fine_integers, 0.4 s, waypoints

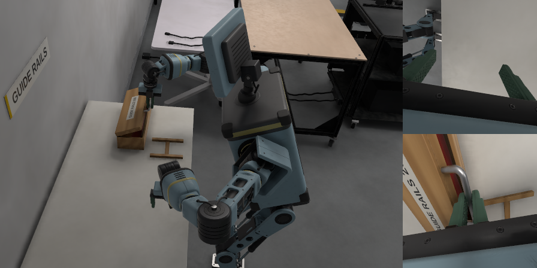R 515 -375 142, 1 1 -100, -100 -3 -1, 10. L 354 263 139, -1 -12 -99, 100 -2 -1, 110. Base. Camera 291 1263 1331, -2 -77 -63, -100 -4 8
51534,-37522,14207,-22492,21806,15,1005,35413,26296,13933,21800,21473,-1374,10968,0,0,0

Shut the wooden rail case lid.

50042,-37625,9851,-22418,21935,86,732,35456,26272,13923,21800,21475,-1371,10968,-11,-18,0
